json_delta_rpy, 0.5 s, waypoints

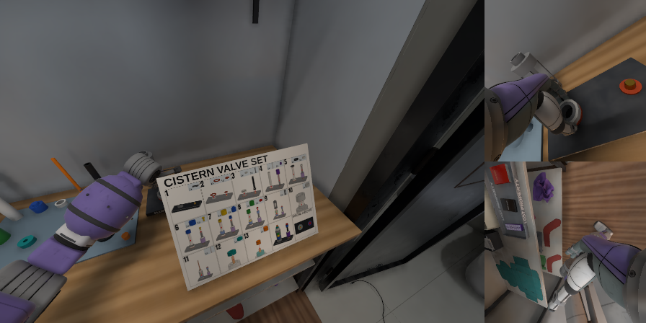R 140 -107 677, 11 99 -12, 17 -14 -97, 96, tips 15 -12 123, 21 106 124, 4 106 125, -13 107 122. L 547 379 862, -1 1 -100, -79 -61 0, 48, tips 16 -13 125, 24 -76 125, 6 -75 125, -10 -40 63. Base. Head 9 37. Camera 168 13 1337, 79 12 -61, 15 -99 0

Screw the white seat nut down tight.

{"right": {"position": {"x": 0.3, "y": 0.1, "z": 0.0}, "thumb": {"thumb_x": -0.1, "thumb_y": 0.0, "thumb_z": 0.0}, "index": {"index_x": 0.0, "index_y": -0.1, "index_z": 0.0}, "middle": {"middle_x": -0.1, "middle_y": 0.0, "middle_z": 0.0}, "ring": {"ring_x": -0.1, "ring_y": -0.1, "ring_z": 0.0}}, "left": {"position": {"x": -0.8, "y": -1.1, "z": 0.0}, "rotation": {"roll": -0.1, "pitch": -0.2, "yaw": -58.1}, "grip": 0.34, "thumb": {"thumb_x": 1.0, "thumb_y": -30.0, "thumb_z": -7.0}, "index": {"index_x": -1.3, "index_y": 16.9, "index_z": -3.0}, "middle": {"middle_x": 0.6, "middle_y": 16.7, "middle_z": -4.7}, "ring": {"ring_x": 0.0, "ring_y": -1.3, "ring_z": -4.2}}, "base": {"forward": 0.1, "left": 0.0, "turn_left": 0.0}}
